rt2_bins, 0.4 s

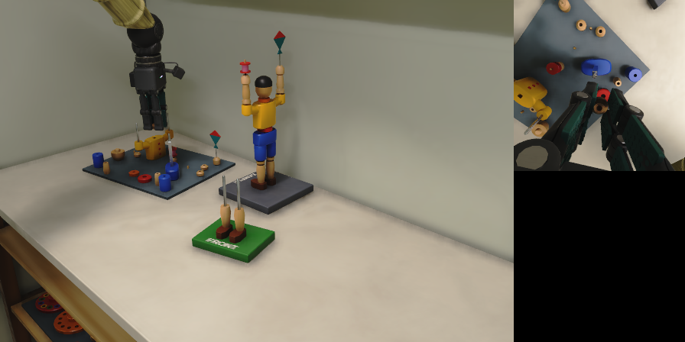R 834 -166 167, 0 0 -100, -93 -36 0, 17. Base. Camera -172 -1106 598, 78 49 -39, 52 -85 -3

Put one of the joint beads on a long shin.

0 91 53 139 129 128 114 232 128 128 128
